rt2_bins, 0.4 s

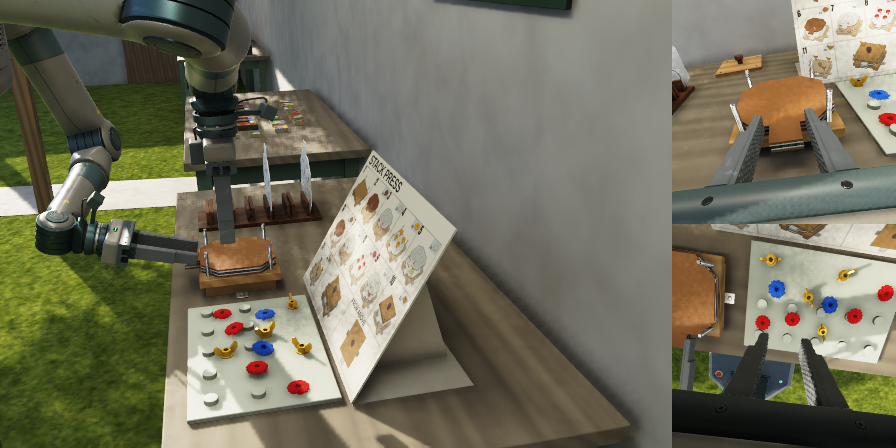R 468 -144 192, 0 0 -100, 0 -100 0, 40. L 398 66 68, 96 -1 -27, -1 -100 0, 52. Base. Camera 451 -1146 596, 19 91 -37, 98 -21 -2

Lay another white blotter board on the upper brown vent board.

0 128 128 128 128 128 128 176 121 144 157 129 143 128 151 128 128 128
